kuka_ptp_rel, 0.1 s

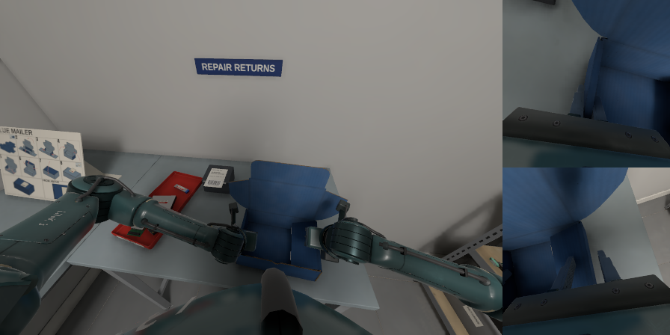R joints 41 47 -71 132 27 -92 80, 377 -161 89, 45 -3 -89, -8 -100 -1, 43. L joints 66 30 -111 118 19 -77 102, 400 73 31, 57 -5 -82, -8 -100 1, 9. Torso joints 502. Base. Head 7 40. Camera 112 10 580, 76 9 -64, 12 -99 0

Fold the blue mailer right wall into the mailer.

R: PTP_REL {A1 -0.50, A2 -1.00, A3 -2.59, A4 -0.90, A5 -4.57, A6 -0.07, A7 1.53}
R: GRIP(35.7)
L: PTP_REL {A1 0.04, A2 -0.05, A3 0.04, A4 -0.05, A5 0.11, A6 0.00, A7 -0.05}
L: GRIP(0.0)
